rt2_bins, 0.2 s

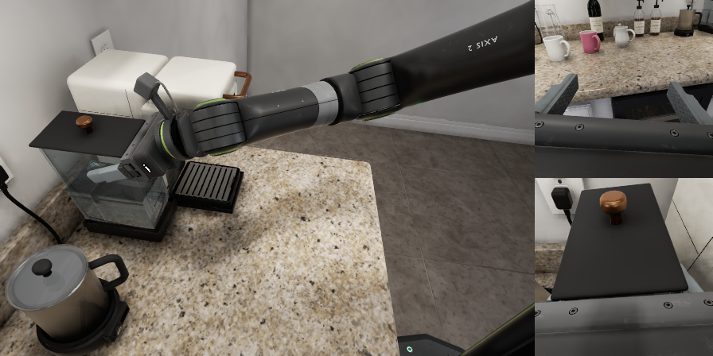R 574 -690 1116, 61 -67 -43, -71 -70 9, 86. L 573 333 1045, 57 -82 -7, -82 -56 -13, 110. Camera 626 -221 1460, -47 -56 -69, -80 60 5

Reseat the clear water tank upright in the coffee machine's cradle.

0 128 128 128 127 128 128 79 128 128 128 128 128 128 0
